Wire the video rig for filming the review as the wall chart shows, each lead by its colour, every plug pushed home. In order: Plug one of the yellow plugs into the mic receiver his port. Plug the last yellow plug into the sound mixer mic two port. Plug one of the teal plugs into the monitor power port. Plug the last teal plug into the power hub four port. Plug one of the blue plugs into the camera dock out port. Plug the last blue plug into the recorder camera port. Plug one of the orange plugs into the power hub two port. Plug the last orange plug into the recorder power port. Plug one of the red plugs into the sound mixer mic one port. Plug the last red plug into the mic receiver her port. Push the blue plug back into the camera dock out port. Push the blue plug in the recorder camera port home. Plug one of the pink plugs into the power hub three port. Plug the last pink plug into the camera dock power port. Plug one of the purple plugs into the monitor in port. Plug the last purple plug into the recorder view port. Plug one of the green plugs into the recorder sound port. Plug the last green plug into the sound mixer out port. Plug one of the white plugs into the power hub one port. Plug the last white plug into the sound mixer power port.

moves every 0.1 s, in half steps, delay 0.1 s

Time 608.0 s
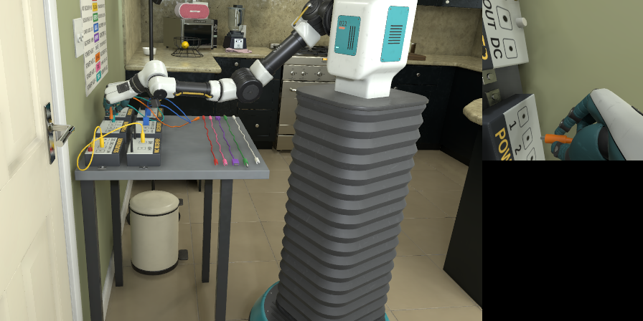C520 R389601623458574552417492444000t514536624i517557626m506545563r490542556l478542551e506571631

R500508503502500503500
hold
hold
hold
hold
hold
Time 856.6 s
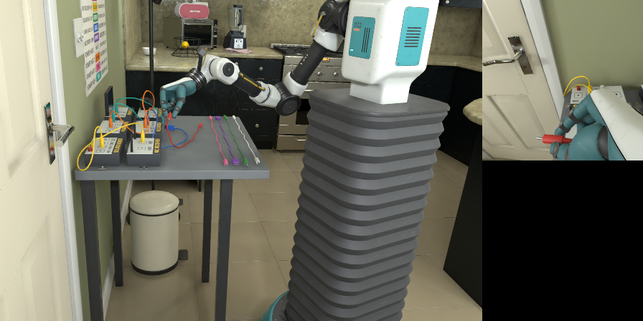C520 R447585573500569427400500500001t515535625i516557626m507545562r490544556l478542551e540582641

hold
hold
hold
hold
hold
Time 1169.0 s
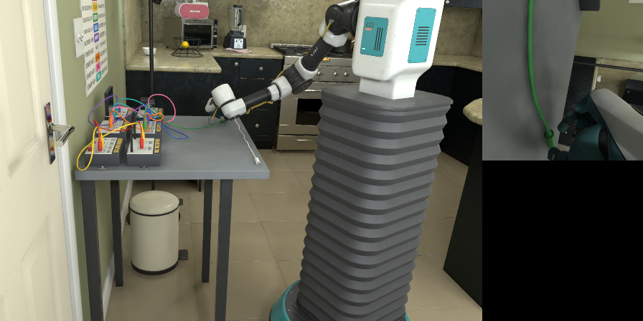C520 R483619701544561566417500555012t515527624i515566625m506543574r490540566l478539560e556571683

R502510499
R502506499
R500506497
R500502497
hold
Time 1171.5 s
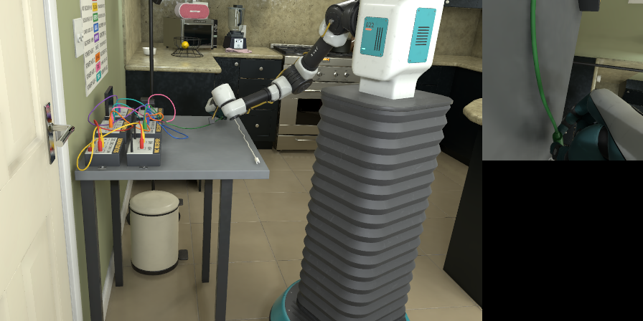C520 R483619701543561566417500555003t515535624i516561625m507545565r490542558l478541553e556571683

R473458478m500500498l501500499
R460442467498500501500t500509497i501492497r500501498
R451434462495500504500i501491497
R445430454491500504500m500500499
R439428446486498505500t501508498l500501499
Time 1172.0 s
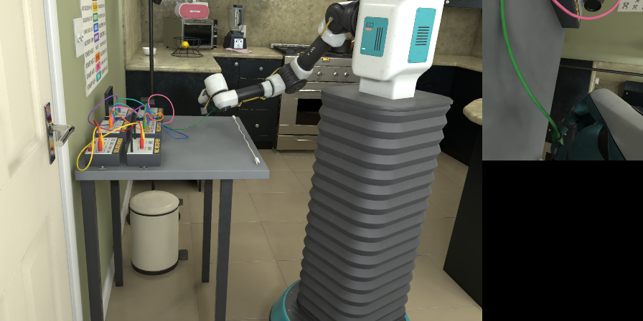C520 R475608695543564564417500555002t515535623i516560625m507545564r490543556l479541552e550570680

R436428438483496508500
R432424433482496509500
R432424433480496510500
R429424433477494510500
R432426433477494510500
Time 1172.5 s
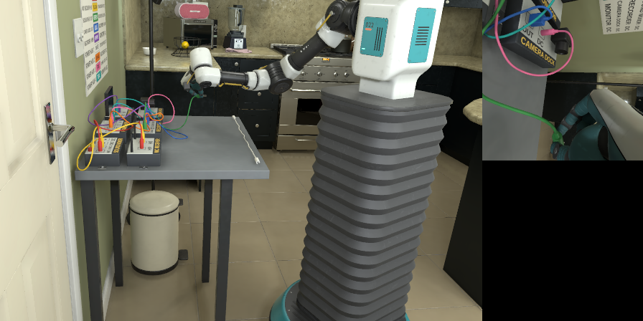C520 R458590679536575555415502553002t514535624i516560625m507545563r490543556l478542551e536568668

R433424431476494511500
R437424430472496513500
R441424429469494516500
R451426429466492515500
R460428430465492517500
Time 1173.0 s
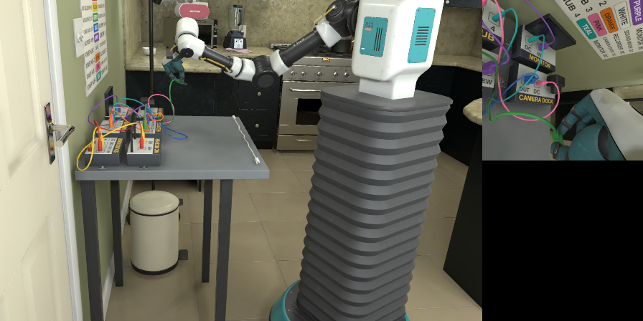C520 R441573661526589537412506548002t514535624i516560625m507545563r490543556l478542551e522562652

R467430433463492518500
R472436436460492517500
R473438438460492517500
R474440439462494516500t502510497
R479446446466494515500t501509498i501492498
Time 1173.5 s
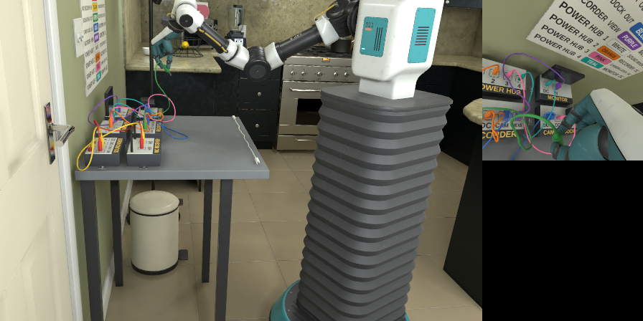C520 R432558644511599508408507539002t515535624i516560625m507545563r490543556l478542551e514554647

R482454453471494515500
R487462462477496512500
R489470473483496508500t501508497
R495482484490498503500
hold
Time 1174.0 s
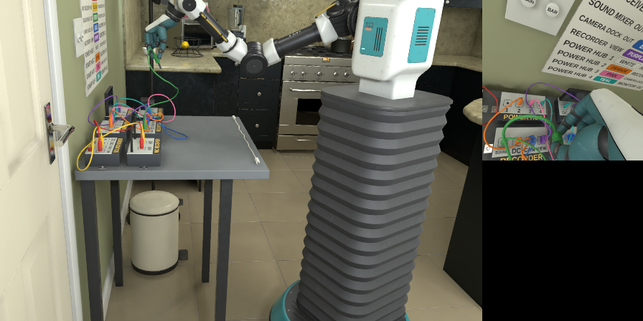C520 R427549633502599487406506534002t515536624i516560625m507545563r490543556l478542551e512549646

R504496499498500501500
hold
hold
hold
hold
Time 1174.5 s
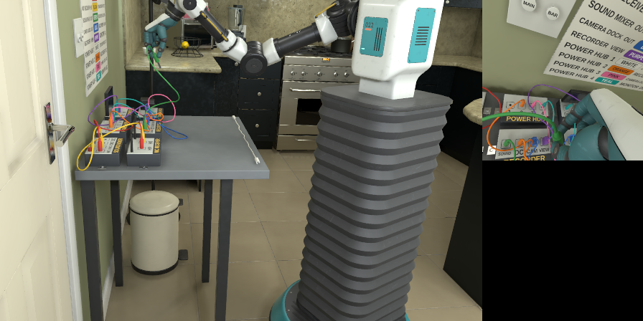C520 R427549633502599486406506534002t515536624i516560625m507545563r490543556l478542551e511549646

hold
R504496499
hold
hold
R504496499
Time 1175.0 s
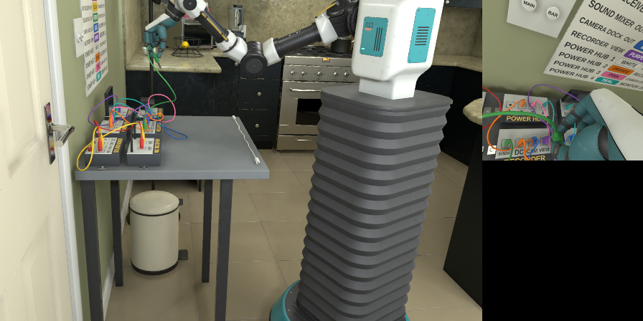C520 R427549633502599486406506534002t515536624i516560625m507545563r490543556l478542551e511549646

hold
hold
B502499502
B509495511
B520490523
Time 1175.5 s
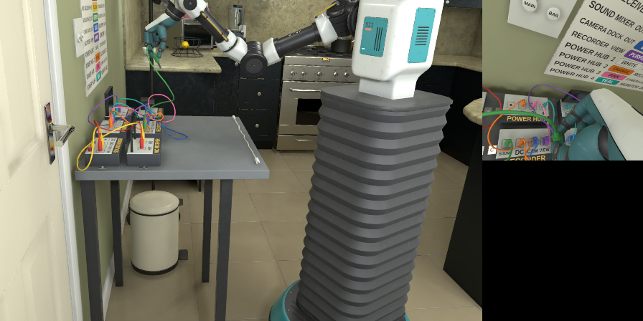C520 R427549632501599486406506533002t515536624i516560625m507545563r490543556l478542551e511549646

B530485534
B535483539
B534484538
B528487531
B516492519
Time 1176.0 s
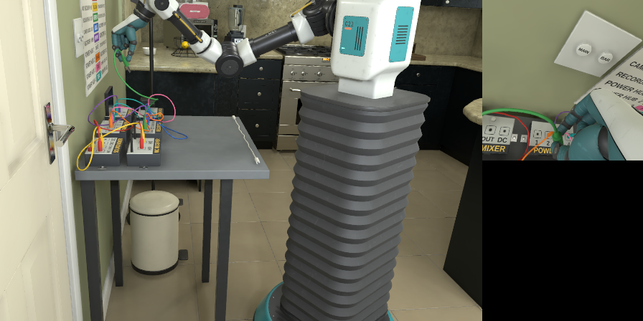C520 R405550606504599486403507522002t515536624i516560625m507545563r490543556l478542551e491549631

hold
hold
Rt501507498i501491497
hold
hold
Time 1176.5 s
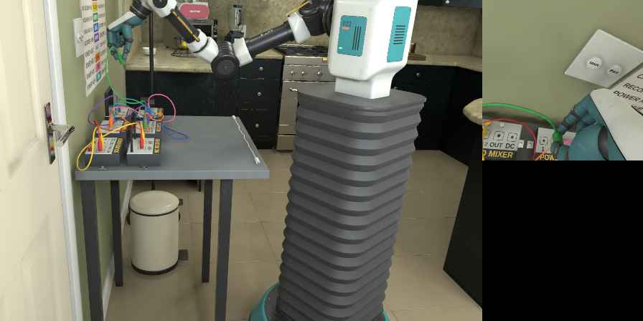C520 R405548602503599487402506520002t515535624i516560625m507545563r490543556l478542551e485549627

hold
hold
hold
hold
hold
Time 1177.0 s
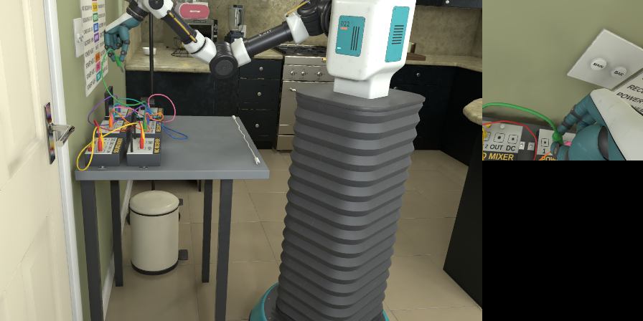C520 R403549601504599487402506520002t515535624i516560625m507545563r490543556l478542551e485549627

hold
R502500489492498503500
R503504480484496505500
R503508475476496508500
R504510472472496509500
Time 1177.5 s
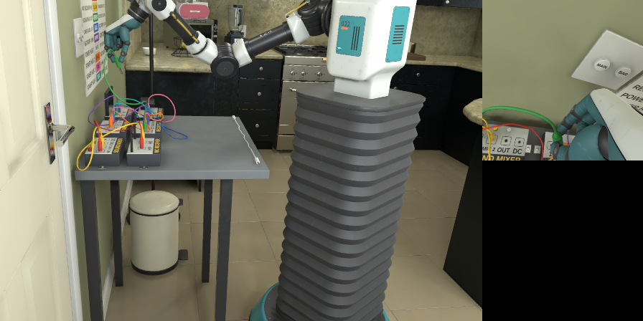C520 R403550599502598480402506518002t515535624i516560625m507545563r490543556l478542551e486550629

R502512466469494509500t502509497i502490496
R502514463466494508500t502511496i502488495
R501514462467494510500t502514496i503486495
R502516463467494510500t502516494i503484494
R498524464467494510500t502518493i503483493
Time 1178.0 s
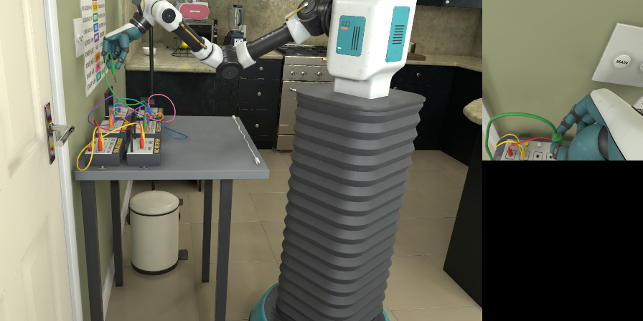C520 R403554589496589455401502512002t515535624i517559624m507545563r490543556l478542551e490554641

R496538465469494509500t502520492i502480492
R491552472476496505500
R487564480485498504500i504480492
R484568489492498503500t502516494i503483493m500501500
R485566494t502509497i502490496
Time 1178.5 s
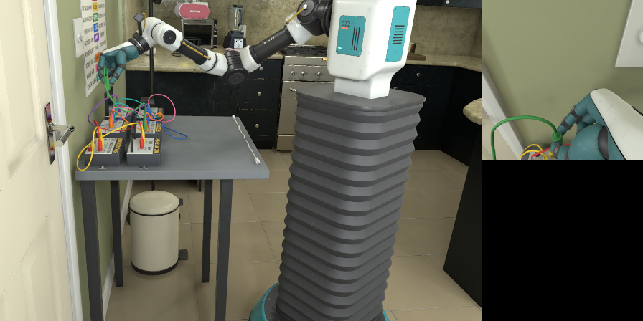C520 R400566582494578438400499508001t514536624i516559625m507545563r490543556l478542551e495559645

R488560497498500501500t502508498i501491497
R490558497i501492498
R493554500
R494550502
R497546502
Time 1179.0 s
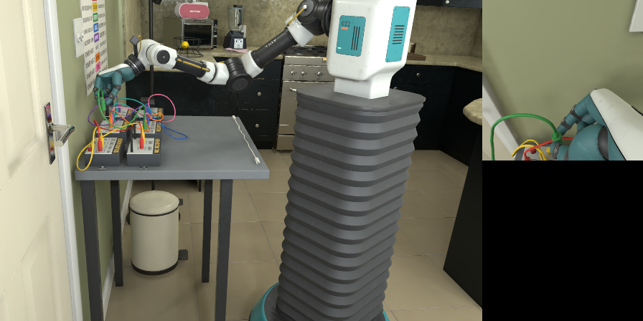C520 R397582581494578437400499508002t515535624i516560625m507545563r490543556l478542551e497564641

R498542501
R501540502
R501538502
R501536502
R502532503
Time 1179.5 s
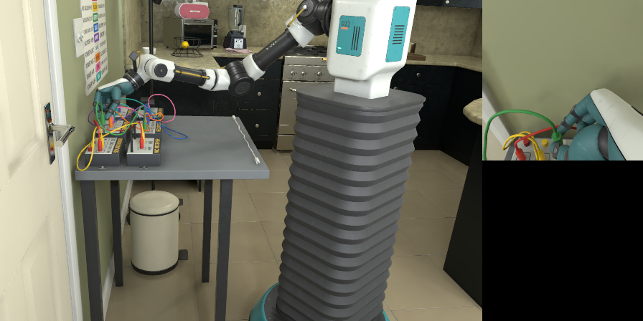C520 R396593582494578437400499508002t515535624i516560625m507545563r490543556l478542551e499566639

R504520502
hold
hold
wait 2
R503498500t501508498i502491497
R503500500498500501500
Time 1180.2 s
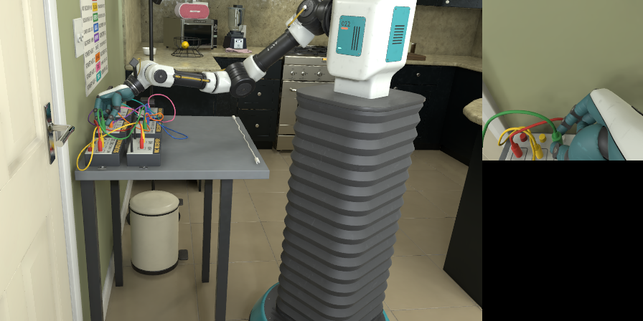C520 R396597582494578437400498508002t515535624i516560625m507545563r490543556l478542551e500567638

R501502502496500501500
R501502502496500501500
R502502503496500501500
R504502502t501510497
R503502500496500501500
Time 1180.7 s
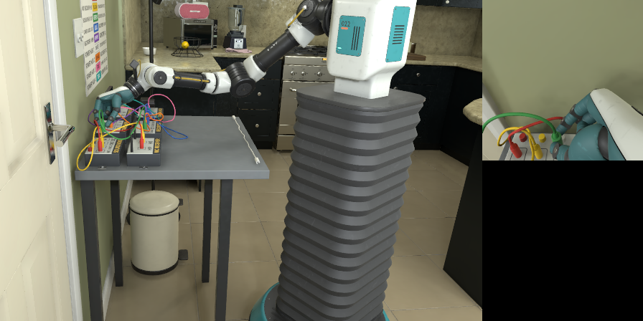C520 R396598582494576435400498508003t515535624i516559625m507545563r490543556l478542551e500568639

R503500500
hold
R503496500498500501500
hold
hold
